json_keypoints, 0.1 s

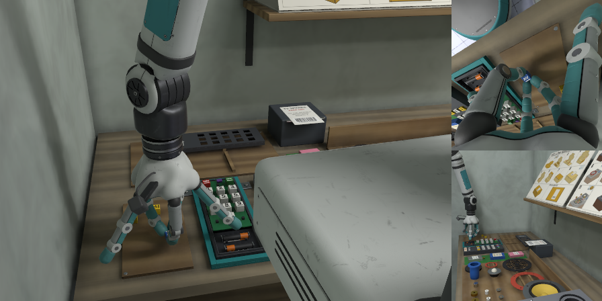R 418 272 858, 0 0 -100, 99 13 0, 14, tips 0 -15 147, 107 -34 135, 8 12 147, -8 13 146, -106 -35 135. Base. Camera -133 320 1289, 86 -23 -46, -25 -97 0
{"arm": {"points": [417.6, 271.6, 977.8, 400.8, 269.2, 857.8, 434.8, 273.8, 857.9], "thumb": [0.0, -15.4, 146.7], "index": [106.7, -34.5, 134.7], "middle": [8.4, 12.1, 147.0], "ring": [-8.4, 12.7, 146.2], "little": [-105.9, -34.7, 135.3]}, "base": [0.0, 0.0, 0.000]}

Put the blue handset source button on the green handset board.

{"arm": {"points": [433.3, 258.2, 997.9, 424.2, 254.1, 877.9, 442.6, 262.0, 877.9], "thumb": [0.0, -12.2, 145.3], "index": [108.6, -34.7, 133.0], "middle": [6.9, 9.2, 145.6], "ring": [-8.3, 10.3, 145.5], "little": [-108.4, -34.9, 132.4]}, "base": [-0.1, -0.1, 0.000]}
